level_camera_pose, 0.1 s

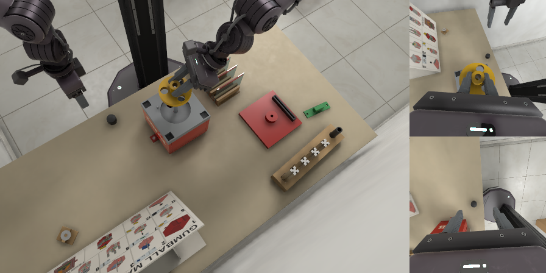R -294 781 412, 0 100 0, -58 1 82, 70. L -26 728 412, -64 75 -19, -27 1 96, 27. Base. Camera 1783, 6 93 35, 100 -7 0
R427695353500600500442501582070 L493682353436575481473501596027 B500500500

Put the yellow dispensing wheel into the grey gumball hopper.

L493683353436575481473501596000
